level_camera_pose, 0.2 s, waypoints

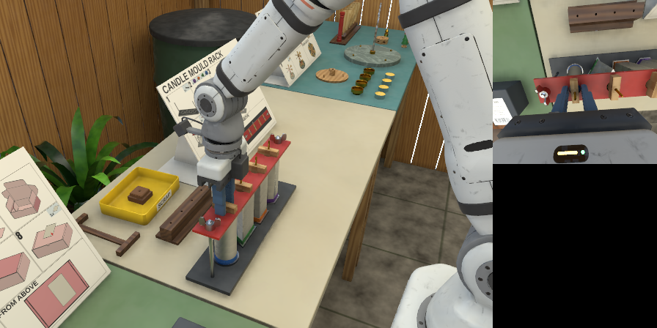R -38 531 665, 1 100 -1, 41 0 91, 25. Base. Camera 686, 0 55 84, 100 -1 0
R490633416501600499541500591025 B500500500

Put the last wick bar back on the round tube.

R493621416
